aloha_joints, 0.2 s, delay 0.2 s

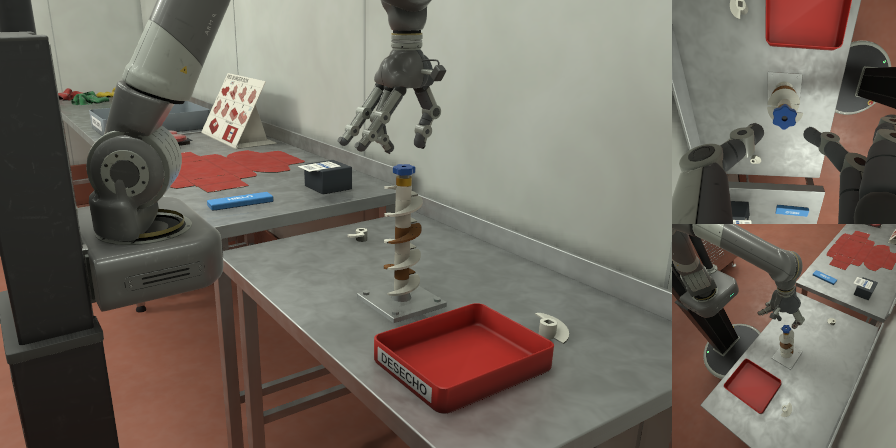R joints 28 21 39 95 -37 82 170, 590 33 358, 0 0 -100, -100 -2 0, 54, tips 0 -40 176, 30 122 159, 0 37 178, -30 122 159. Torso joints 742. Camera -141 -956 610, 47 82 -33, 86 -50 -1
[0.486, 0.366, 0.688, 1.656, -0.653, 1.431, 2.971, 0.35, 0.000, -0.040, 0.176, 0.030, 0.122, 0.159, 0.000, 0.037, 0.178, -0.030, 0.122, 0.159, 0.742]

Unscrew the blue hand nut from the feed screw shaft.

[0.482, 0.389, 0.673, 1.712, -0.638, 1.338, 3.000, 0.35, 0.000, -0.040, 0.175, 0.030, 0.126, 0.156, 0.000, 0.038, 0.178, -0.030, 0.126, 0.156, 0.742]
